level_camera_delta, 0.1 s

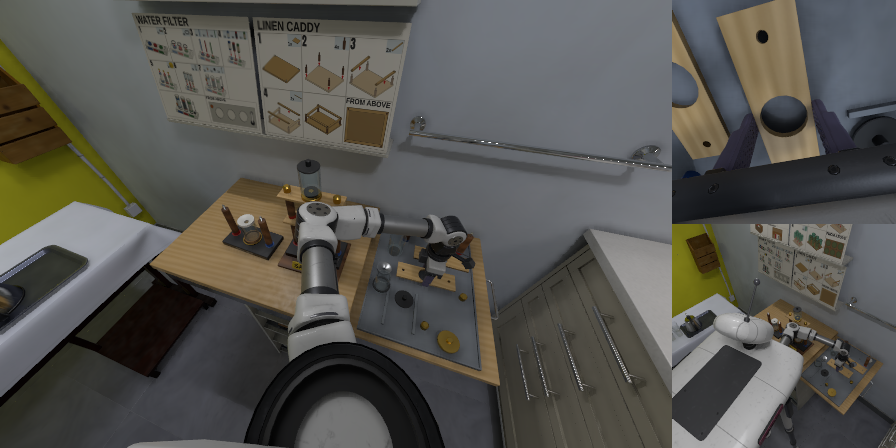R 306 673 392, 1 100 -1, -30 -1 -95, 58. Base. Head 4 47. Camera 675, 0 73 68, 100 0 0

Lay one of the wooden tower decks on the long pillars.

R488457498500500500494 B500500500 E500500
